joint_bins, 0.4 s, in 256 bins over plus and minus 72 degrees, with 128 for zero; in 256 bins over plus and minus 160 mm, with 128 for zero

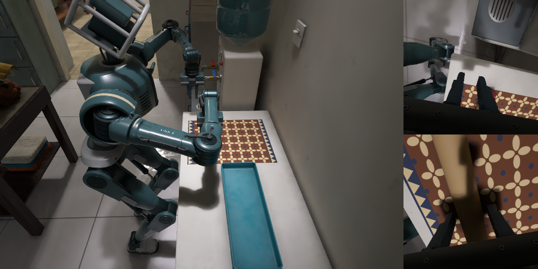R joints 80 18 -89 106 -100 91 -2, 379 -6 29, 0 0 -100, 100 -1 0, 58. L joints 109 63 -106 138 96 -85 -17, 308 217 103, 1 0 -100, 100 0 1, 24. Torso joints 317. Base. Camera 312 -829 752, 3 75 -66, 100 -4 0

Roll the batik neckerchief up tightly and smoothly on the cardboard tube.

133 136 133 140 135 133 132 116 124 119 128 127 125 131 136 55 128 128 128 128
